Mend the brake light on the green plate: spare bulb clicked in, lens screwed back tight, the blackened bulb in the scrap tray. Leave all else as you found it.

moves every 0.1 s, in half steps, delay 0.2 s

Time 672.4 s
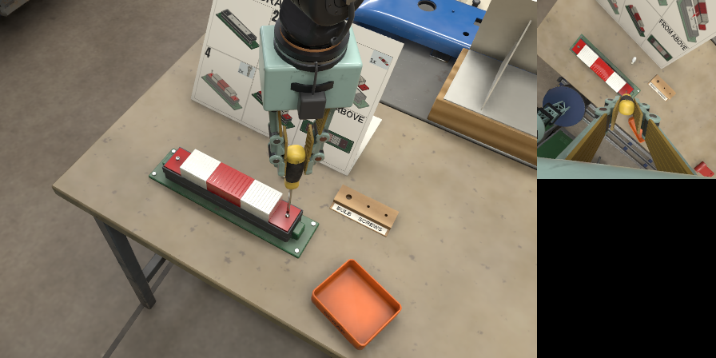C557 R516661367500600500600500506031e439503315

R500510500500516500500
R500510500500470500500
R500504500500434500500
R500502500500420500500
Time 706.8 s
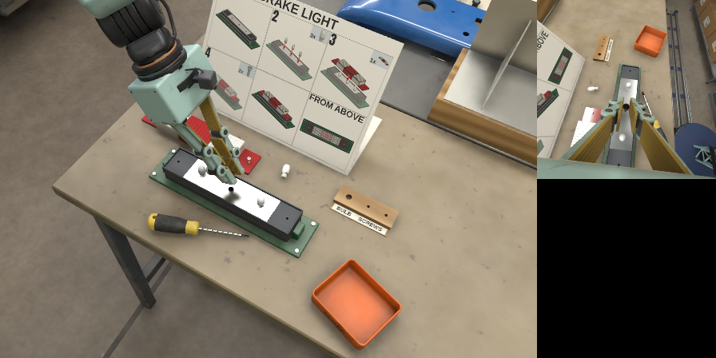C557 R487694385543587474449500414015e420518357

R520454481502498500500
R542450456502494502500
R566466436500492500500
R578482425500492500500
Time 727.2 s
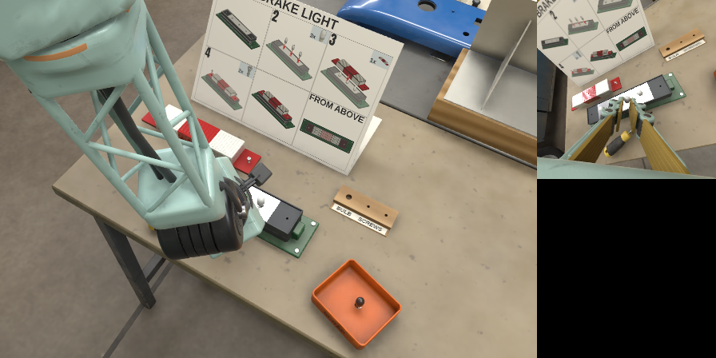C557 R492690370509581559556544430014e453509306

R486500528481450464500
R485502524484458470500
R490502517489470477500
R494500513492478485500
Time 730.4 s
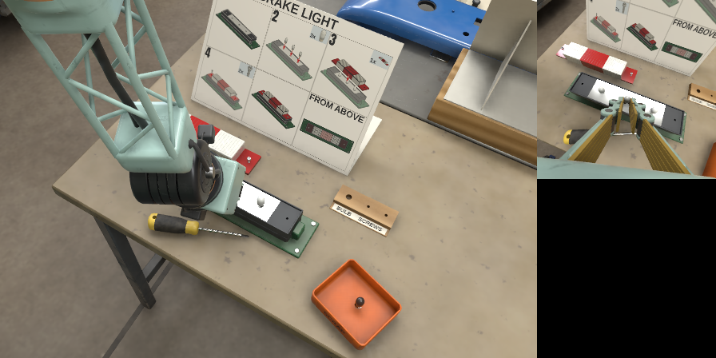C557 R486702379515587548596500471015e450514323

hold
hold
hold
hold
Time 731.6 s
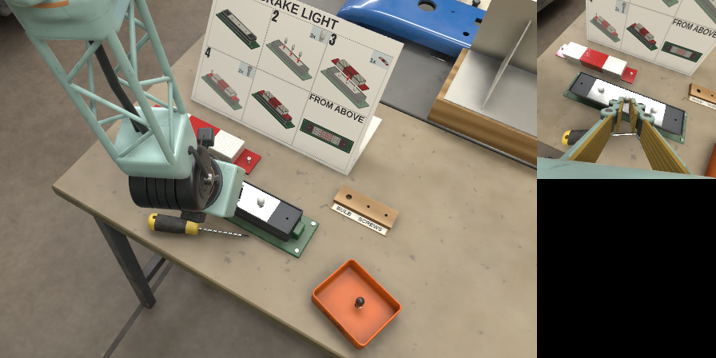C557 R486703379515586549596500471014e451515323

R500504502
R500498502
hold
R500498500
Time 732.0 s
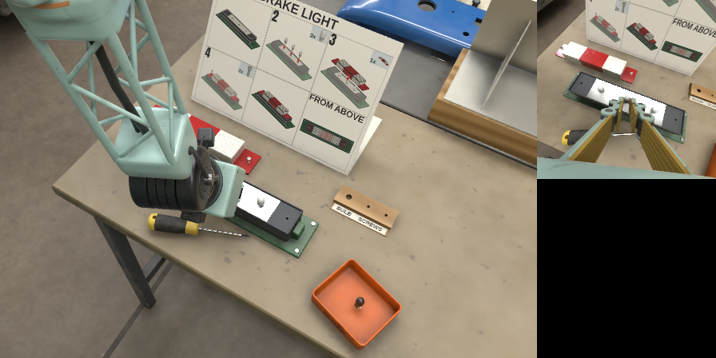C557 R486703379515586549596500471014e451515323

hold
hold
R498498502500498500513
R498498500502500498500
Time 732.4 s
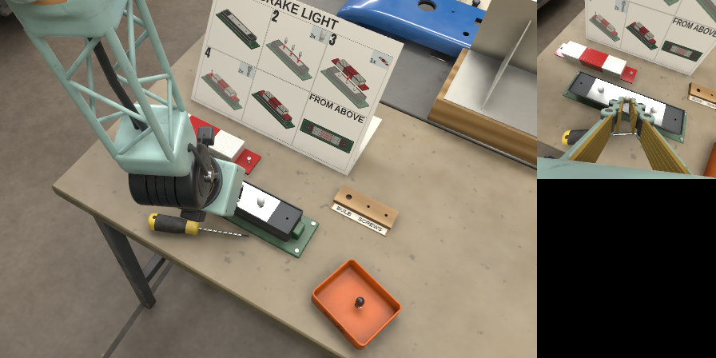C557 R486703379515586548596500471014e451515323

hold
hold
hold
hold
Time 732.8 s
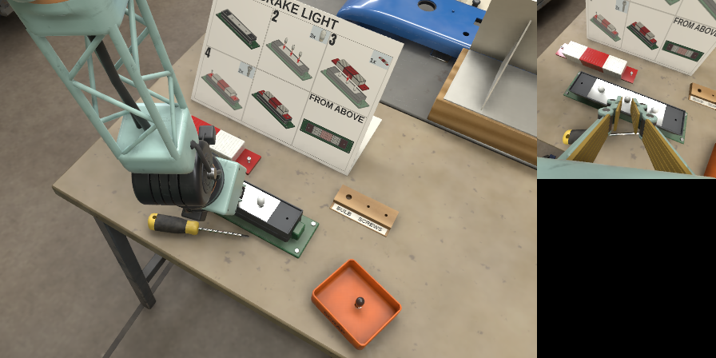C557 R486702379514587548596500471028e451515323

hold
hold
R500470502
R499442504500506502540
R492436515497520508540
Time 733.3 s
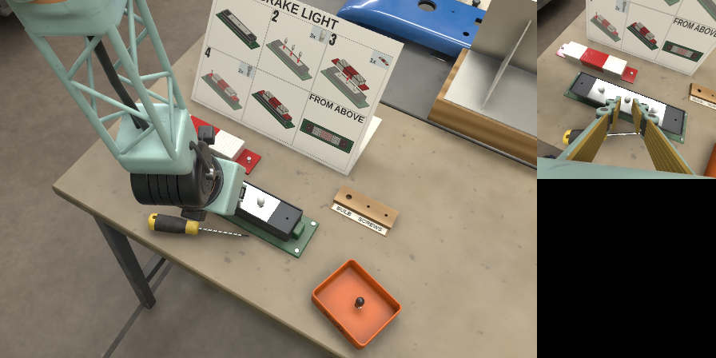C557 R486702379514587548596500471028e451515323

R488456532496536513540
R482474547490542514535
R478484547483538508500
R482492549471520494500
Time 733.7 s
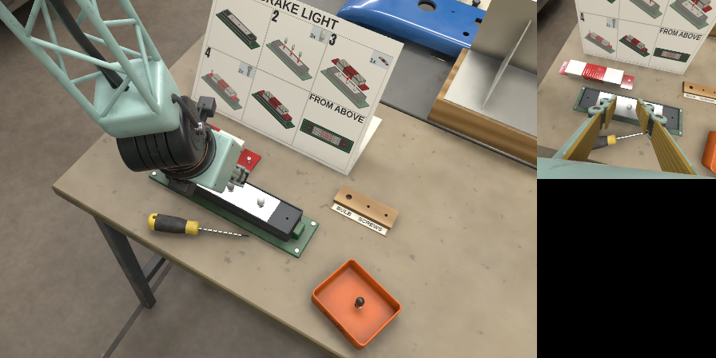C557 R484691383517588544589505455056e440506321

R482498543461500483500
R480496543459496481500
R484492549470518484500
R483496551484540488500
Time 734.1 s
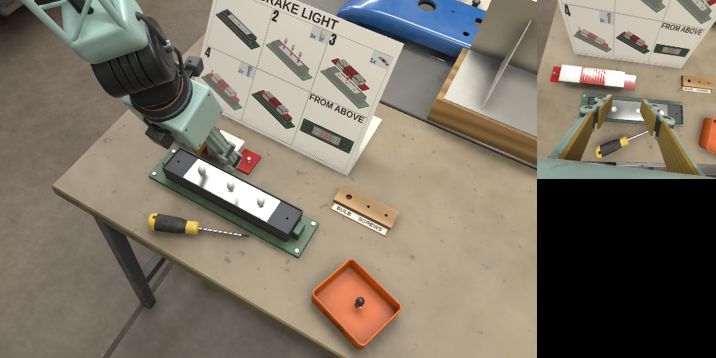C557 R480690393525594522583491446070e426504333

R481500551497558490500
R480504549503566492500
R479506551509570491500
R479508551511572488500
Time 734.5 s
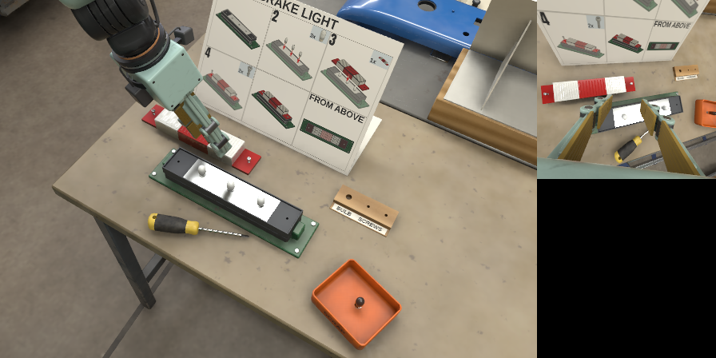C557 R476689403535594503561480423070e415508348

R479510551513572488500
R479512551512572486500
R479514549514570484500
R479518549514568482500
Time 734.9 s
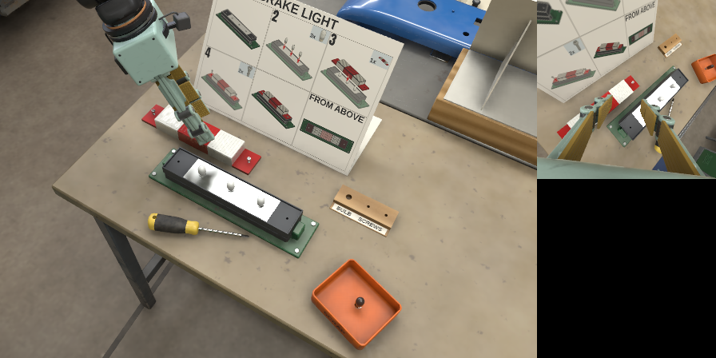C557 R471691414539591490512484402070e409515361

R482518543512560482500
R485520536510550484500
R489518526509538489500
R494512517507524491500
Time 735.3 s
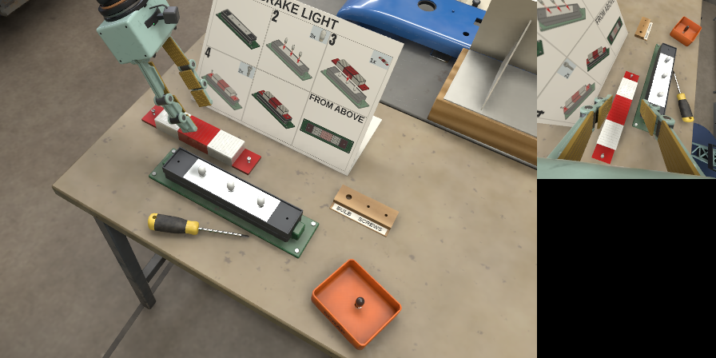C557 R467694423542588478463494407070e404525373

R497506508503512495500
hold
hold
hold
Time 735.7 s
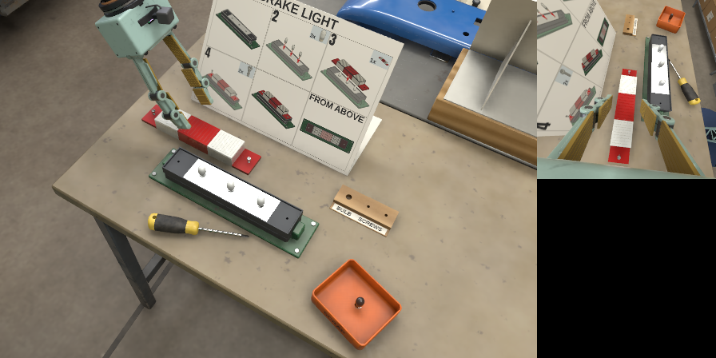C557 R466696427543587474448500414070e403531379

hold
hold
hold
R504524497500500500496
R507550495
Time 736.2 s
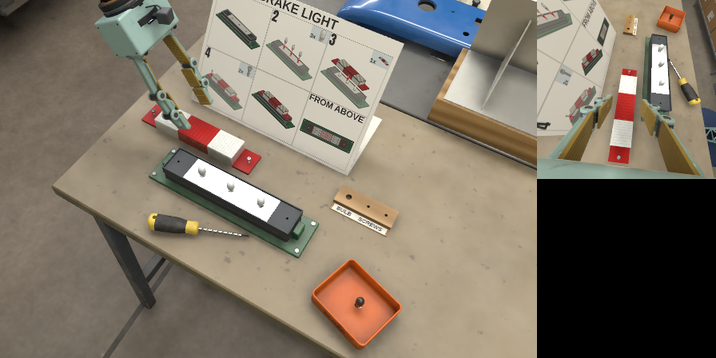C557 R466696427543587474449500414070e403531379

R508562497
R504552497
R500542500
R500538500
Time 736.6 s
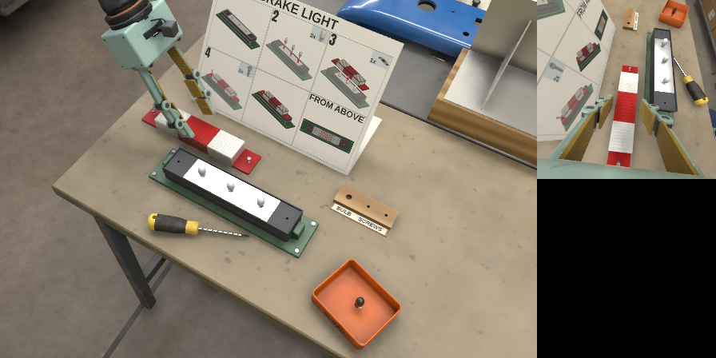C557 R467705426543587474448499414066e405536383

R500524500
R500512500
hold
hold
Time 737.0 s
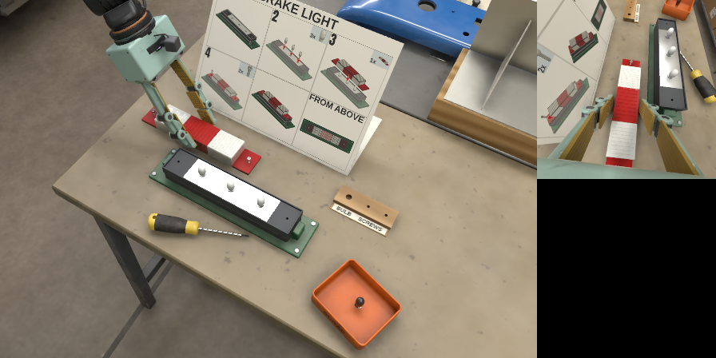C557 R467712426543586474448499414066e407542386

hold
R500500500500500500484
hold
hold
hold
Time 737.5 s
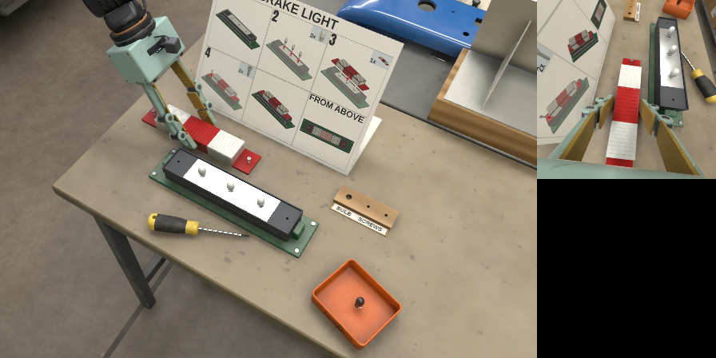C557 R467713426543587474449500414066e407542386

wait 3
R500500500500500500494
hold
hold
R500478500
R502454498
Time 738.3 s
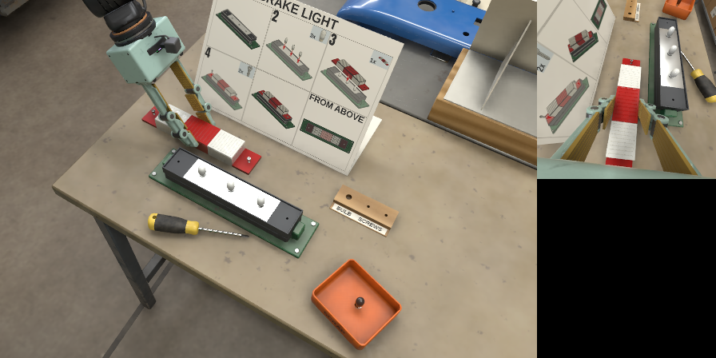C557 R467713426543586474449500414054e407542386

R501438494
R506440485500500500500
R516446468
R525452448
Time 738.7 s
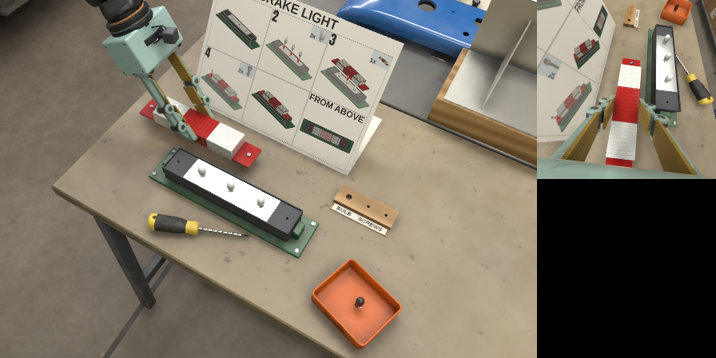C557 R467705425543587475449500414054e406536382

R533462433
R536464424
R538470422
R537474418
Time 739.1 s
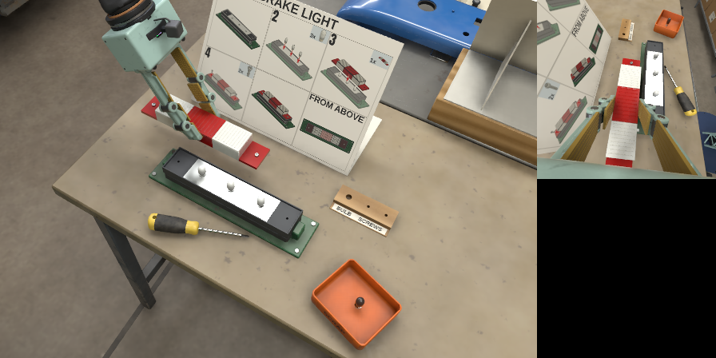C557 R472695415543587475449501414054e408526373

R539480418
R537486420
R535496429
R526508440
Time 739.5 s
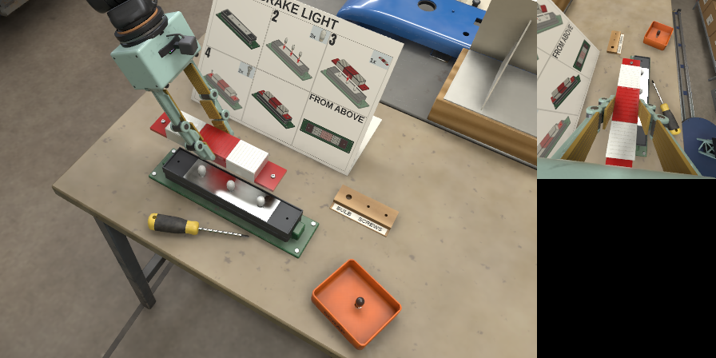C557 R480689398543587476449501414054e413517362

R517524463
R509536481
R503540494
R500538498
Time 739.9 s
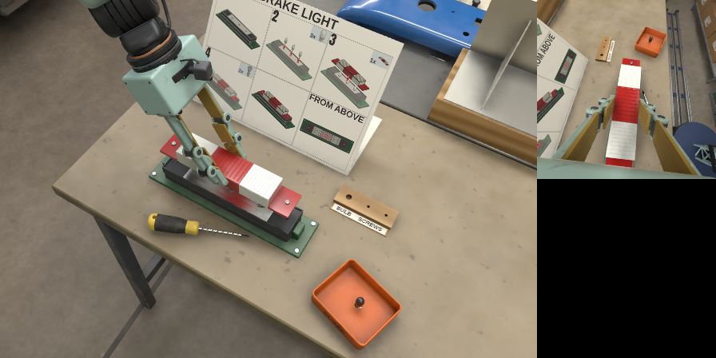C557 R486691386543587475449501414054e418516356

R498520502
hold
hold
R500500500
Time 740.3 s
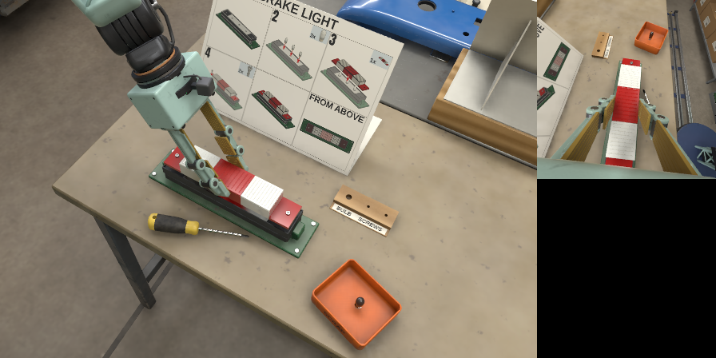C557 R487698385543586474449500414054e421521360

hold
hold
hold
hold
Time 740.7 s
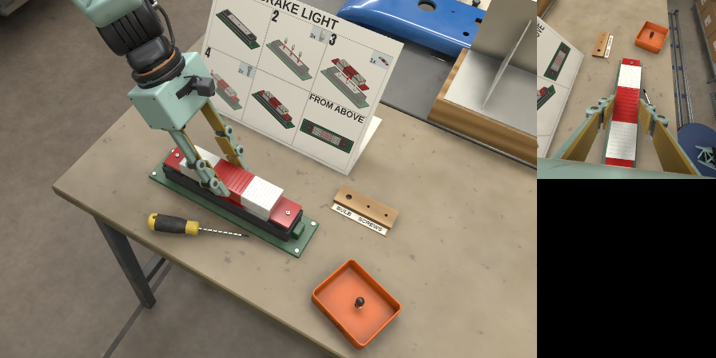C557 R487698385543587474449500414054e421521360

R498502498
R498504498
R500508500
R500510500
R500510500
R500508500
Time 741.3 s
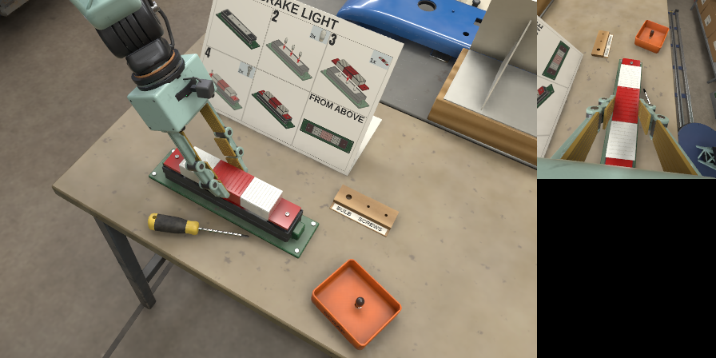C557 R486699385543587474449500414054e421521361

R500506500
hold
hold
hold
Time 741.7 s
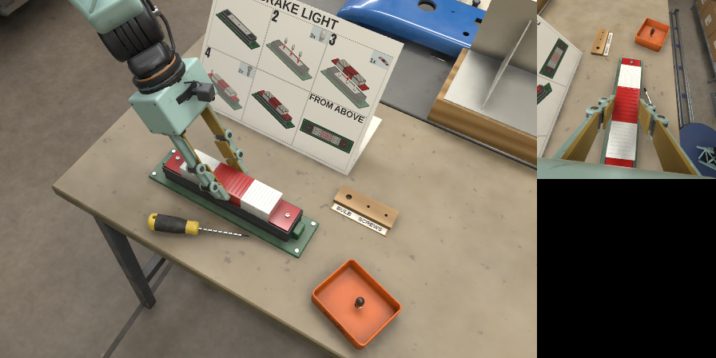C557 R486701385543587474449500414054e422523362

R500500500500500500512
hold
hold
hold
hold
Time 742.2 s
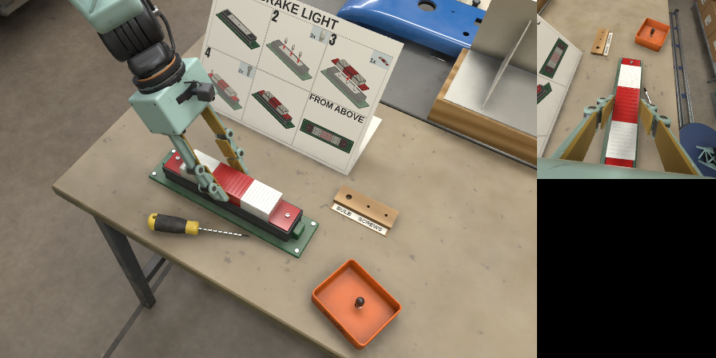C557 R486701385543587474449500414066e422523362

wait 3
R500472500
R496444499500500500480
R476438489500494500500
R455460480500486500500
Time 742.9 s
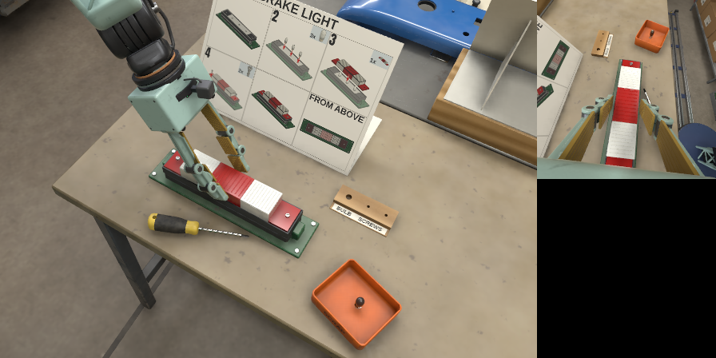C557 R486698385543586474449500414066e421521361

R429484469500476500500
R410500460500470500500
R401516457498470502500
R403524457498470502500
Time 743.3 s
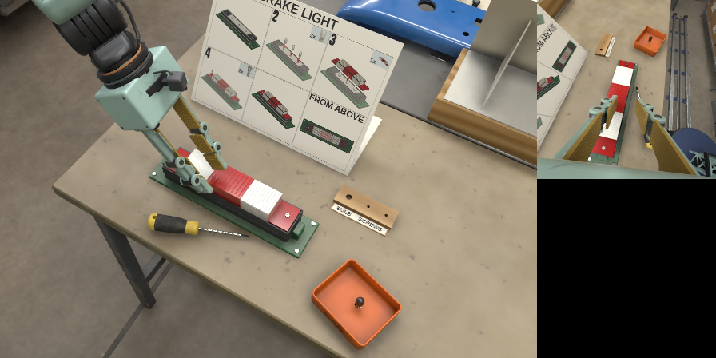C557 R475690380547586481461501408046e412511354

R416530463498474502500
R431530467499480504500
R452528476497486505500
R470522484497492505500
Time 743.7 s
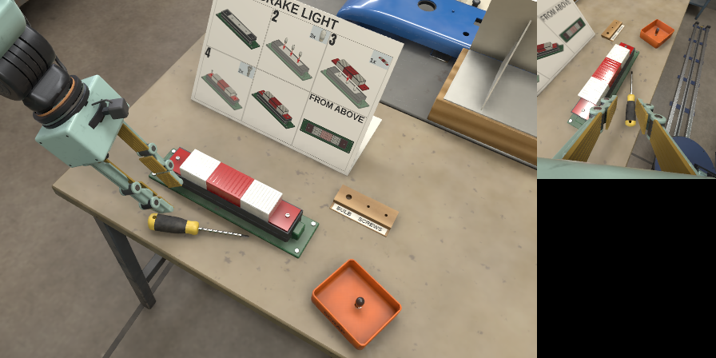C557 R456695372551586492482502402046e402507354

R485514492
hold
R500502500500500502500
hold
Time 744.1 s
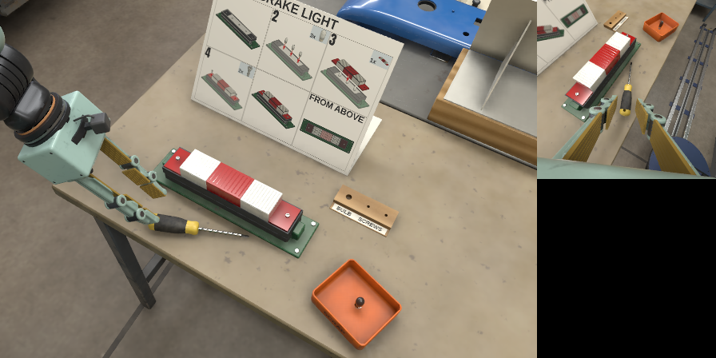C557 R450699369550586494487500401046e400509357

hold
hold
hold
R510522499500502500497
R518544496
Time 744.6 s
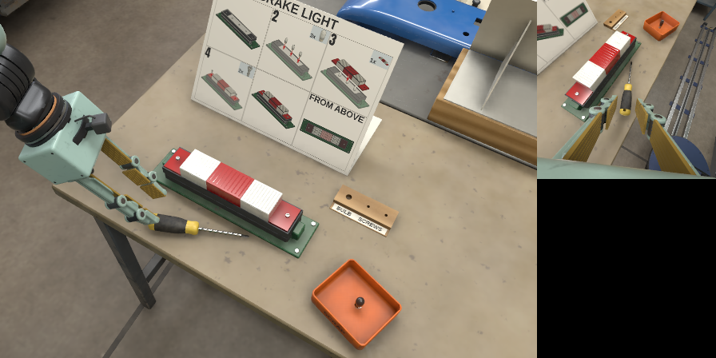C557 R450699369550587494487500401046e401509357

R520554497
R512546496
R508540499
R506536501
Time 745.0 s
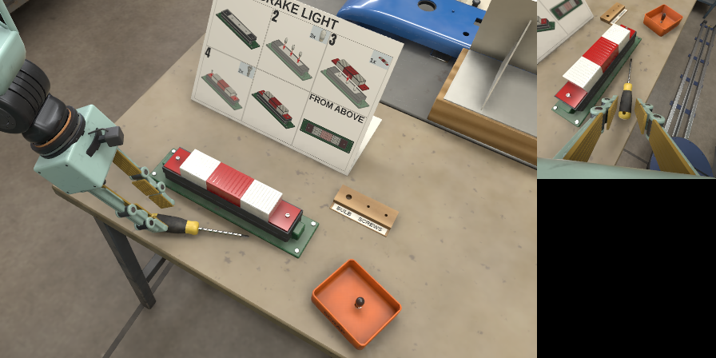C557 R453707368549587493486500401043e406516363

R504522499
R502510500
R500502500500500500500
hold
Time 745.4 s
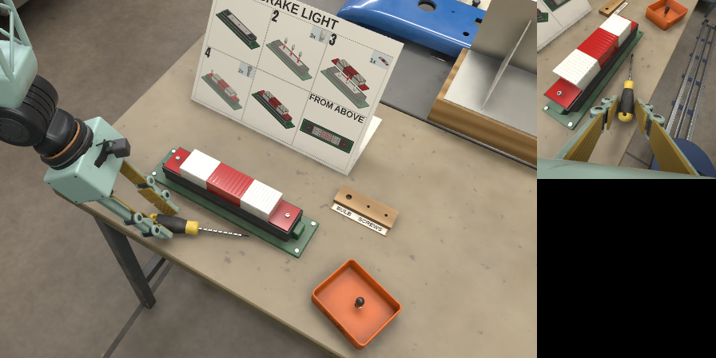C557 R455714368550587493486500401043e410522368

R500500500
R500500498500500500482
hold
R500500500
hold
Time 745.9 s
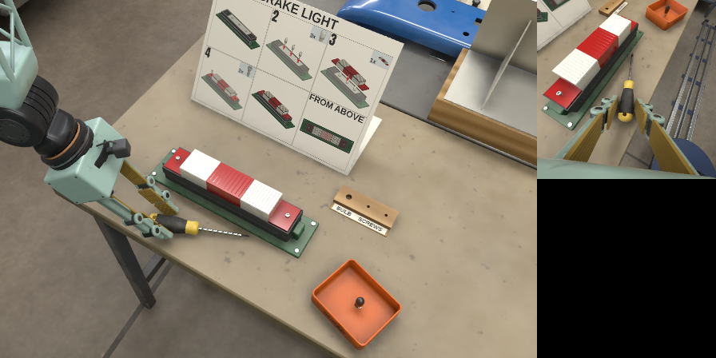C557 R455714368550587493486500401043e410523369

hold
hold
R500500500500500500490
hold
hold
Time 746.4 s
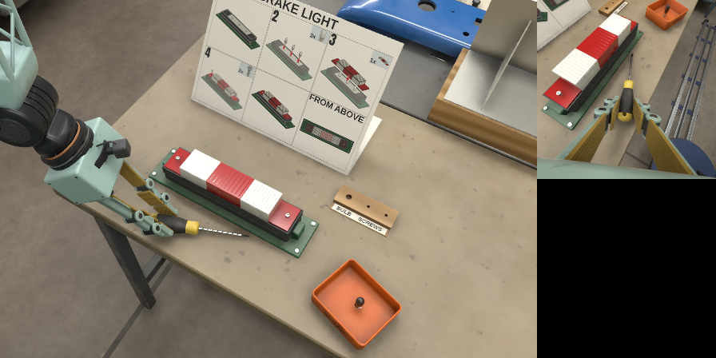C557 R455714368549587493486500401032e410523368

hold
hold
R500464500
R504430501502502500500
R521412509505514495500
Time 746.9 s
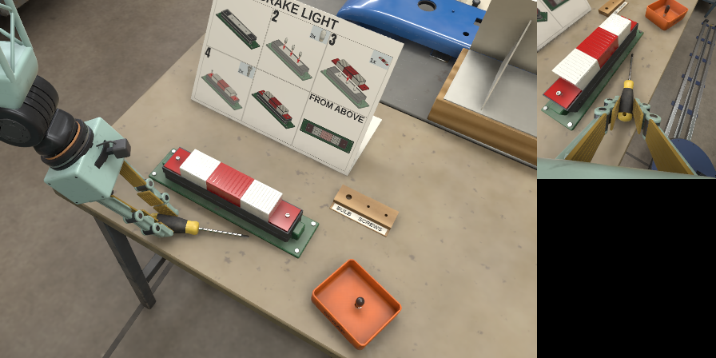C557 R455714368549587493486500401032e410523369

R550420523509530491500
R575432534512546486500
R595440542518558483500
R608454548520566483500
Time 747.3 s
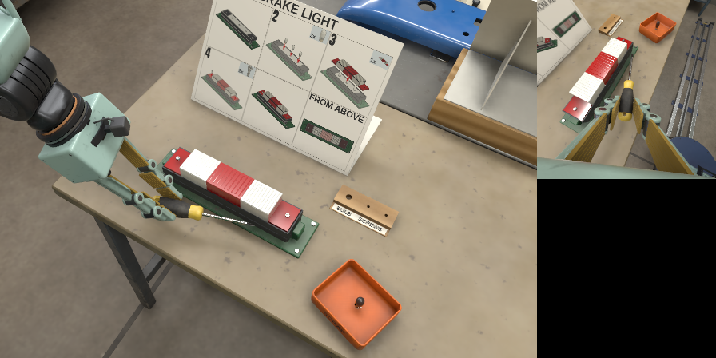C557 R459698371551586492476505403032e406510356

R610460550522570485500
R610466550525570489500
R609470548527570492500
R610472550530568498500
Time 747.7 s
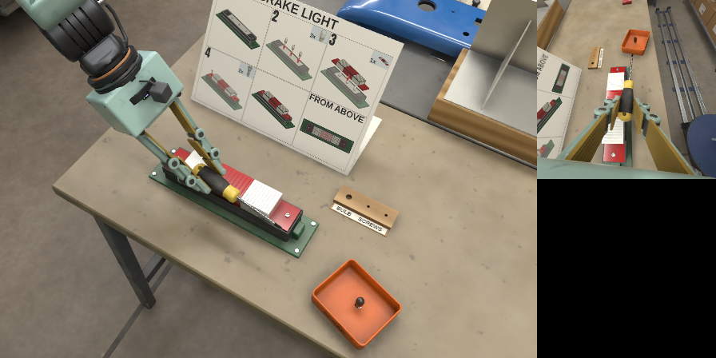C557 R480687380550584478435520427032e412510353

R610476550531566502500
R609480548533566506500
R608486548536564509500
R609490548538562513500
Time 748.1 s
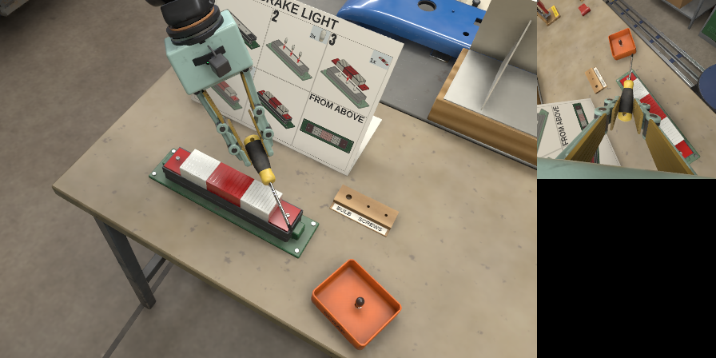C557 R502681391535589471408528474032e426517353

R609496548541560517500
R605506544541556519500
R594516538539548519500
R559528516528532512500
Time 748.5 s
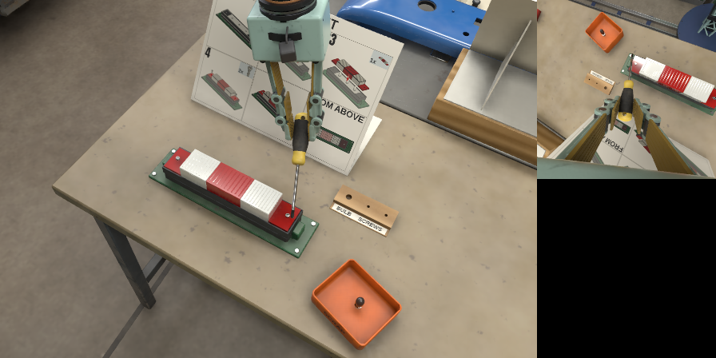C557 R524679401513598482405517526032e446528349

R519530491517514504500
R493506479508504497500
R486476474
R482458470
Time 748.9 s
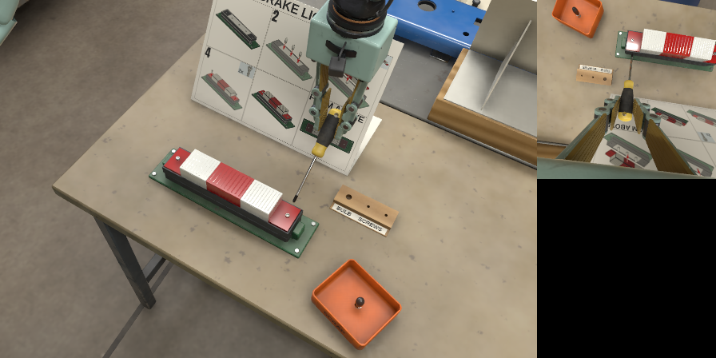C557 R537683406498600499414499551032e460537343

R481458462
R478462461
R476466457
R474468455
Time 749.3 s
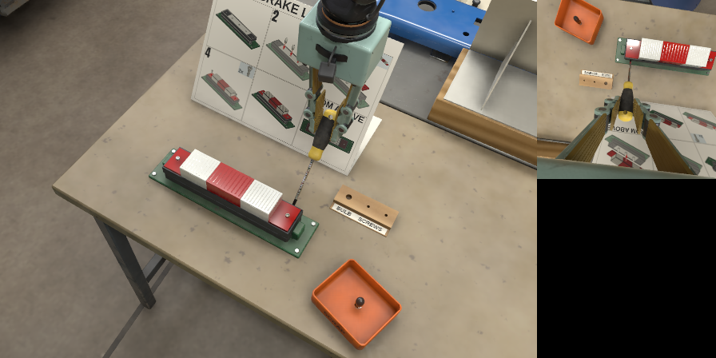C557 R534677400502600502414501551032e455527337

R471472451
R469476452495500505500
R471482453
R472486455493500507500
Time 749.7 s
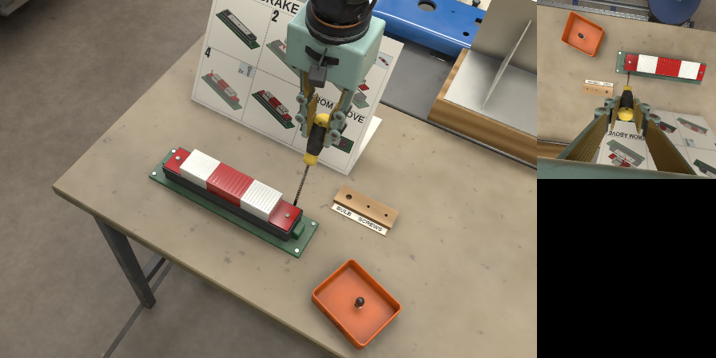C557 R528670390502600502414501551031e450518330

R474490457
R479494465
R482496472495500505500
R487498482
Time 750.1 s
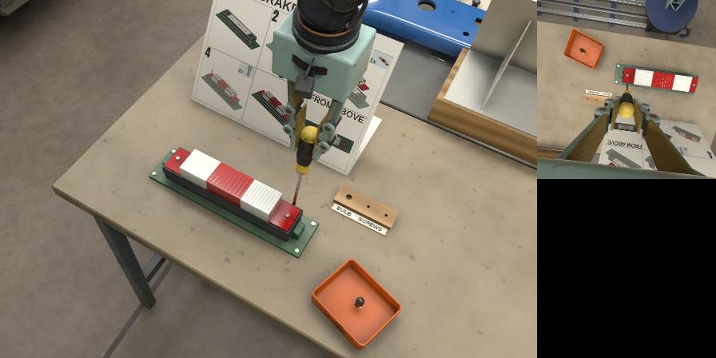C557 R523667381501600501414500551031e446512324

R492500487
R495500493
R497500494
hold
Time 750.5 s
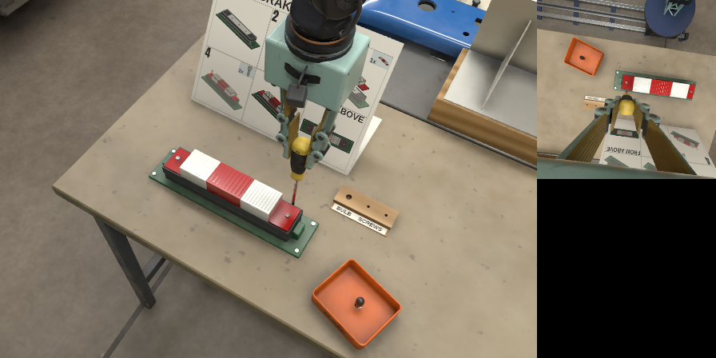C557 R520666376500600500414500551031e444509322

hold
hold
R497468494
R494442489496496503500
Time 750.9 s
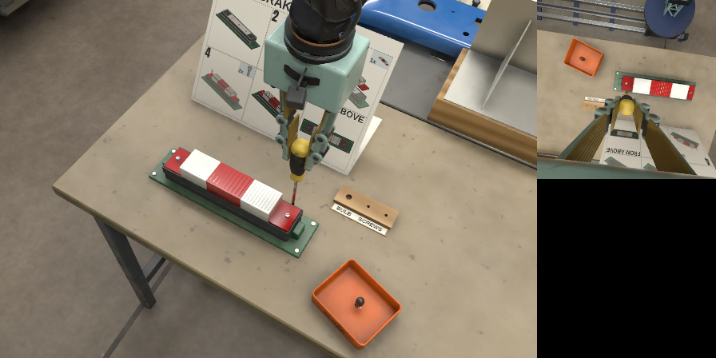C557 R520666376499600500414500551031e444509322

R495450491498468502500
R500484498500438502500
R502504500500422502500
R500500500500420502500
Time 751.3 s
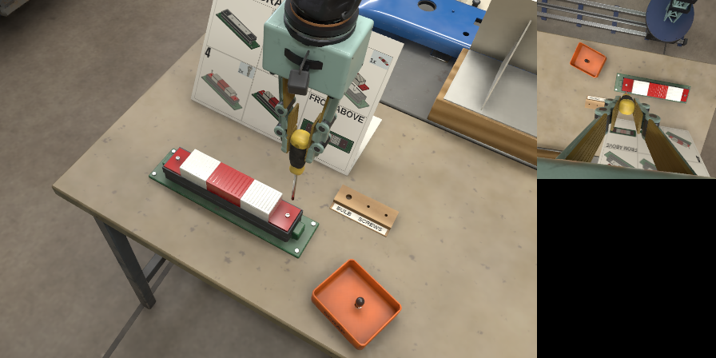C557 R519658374499600499410500543031e441506319

R500500500502422500500
R500500502504424497500
R500500500504424497500
R500498500502422500500
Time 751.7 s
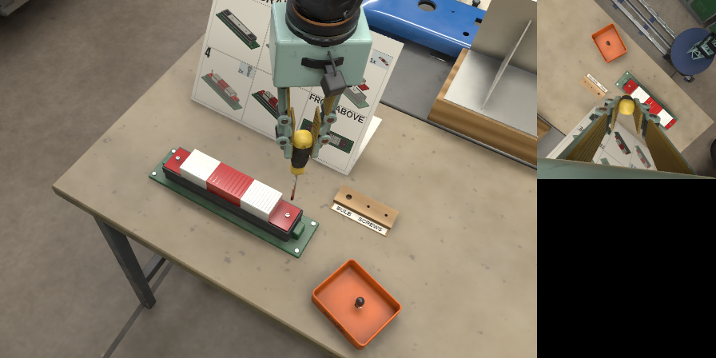C557 R519658374498600498401498486031e441506320

R500500500500422500500
R500498500500422500500
R500500500500422500500
R499498496502420500500
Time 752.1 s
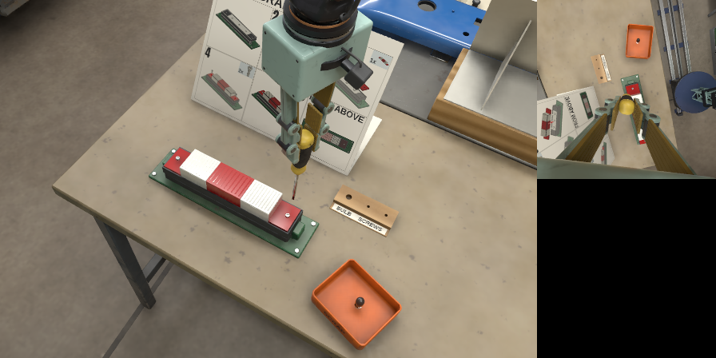C557 R519658374500600499425499434031e440505319

R491500477502422500500
R484500458500424500500
R485504464500424500500
R494508483500426502500
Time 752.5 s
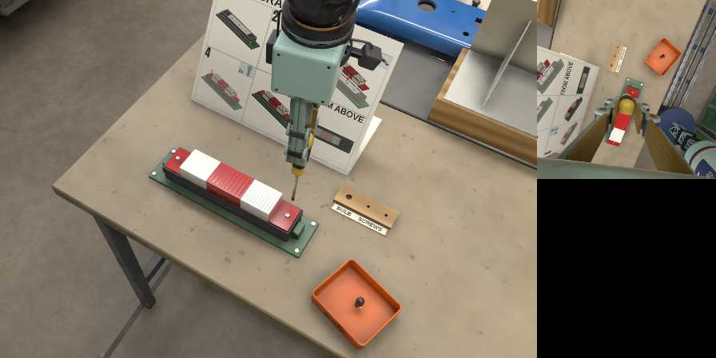C557 R518658372500600500475500403031e440504318

R497508496498452502500
R500502500498482500500
hold
hold
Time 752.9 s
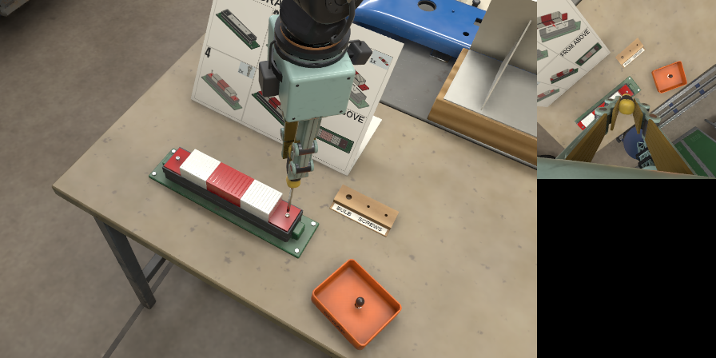C557 R516660367500600501523501403031e439503315

R500500500500498500500
hold
hold
hold
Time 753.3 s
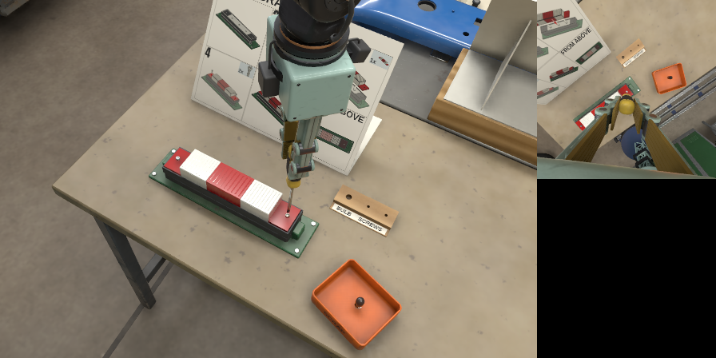C557 R516660367500600500525500403031e439503315

R500502498
R498504498
R498506498
R500508500
R500512500
